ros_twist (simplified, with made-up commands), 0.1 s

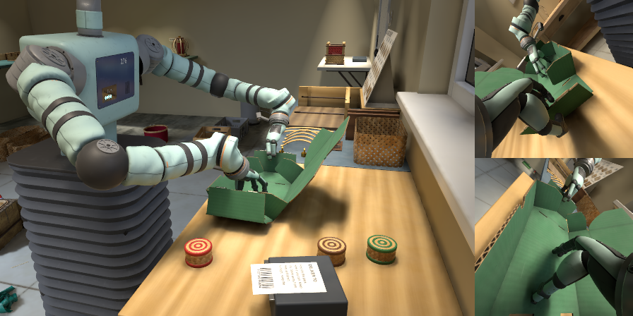R 481 -43 812, 2 2 -100, 48 88 3, 79, tips 11 -9 104, 17 81 107, 2 85 104. L 498 192 843, 0 -10 -99, -2 99 -10, 15, tips 14 -19 91, 14 -57 92, 5 -36 62. Base. Camera 702 -930 1279, -25 90 -35, 96 26 -2

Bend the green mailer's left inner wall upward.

right_twist: {linear: {x: 0.000, y: 0.000, z: 0.000}, angular: {x: 0.00, y: 0.00, z: 0.00}}
right_gripper: {position: 0.065}
right_thumb: {thumb_x: 0.000, thumb_y: 0.000, thumb_z: 0.000}
right_index: {index_x: 0.000, index_y: 0.000, index_z: 0.000}
right_middle: {middle_x: 0.000, middle_y: -0.010, middle_z: 0.000}
left_twist: {linear: {x: 0.000, y: 0.000, z: 0.000}, angular: {x: 0.00, y: 0.00, z: 0.00}}
left_gripper: {position: 0.010}
left_thumb: {thumb_x: 0.001, thumb_y: -0.016, thumb_z: 0.000}
left_index: {index_x: 0.002, index_y: 0.014, index_z: 0.002}
left_middle: {middle_x: 0.000, middle_y: 0.000, middle_z: 0.000}
cmd_vel: {linear: {x: 0.000, y: 0.000}, angular: {z: 0.00}}
